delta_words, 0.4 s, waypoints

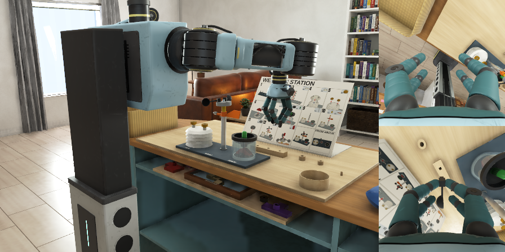R 325 278 1246, -1 100 1, -96 0 -28, 7, tips 18 -11 131, 19 12 132, -19 22 131, -19 -21 131. L -158 105 1503, 0 100 0, 97 0 -23, 60, tips 19 38 131, 19 -38 131, -19 -38 131, -19 38 131. Base. Camera 1292, 0 23 97, 100 2 0

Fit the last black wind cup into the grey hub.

R left 21 up 52 away 1 ccw 50 tipleft 1 close 7t500507497i500488496m500500500r500500500 L up 1 away 1 open 1t500500500m500499500r500500500 B500500499
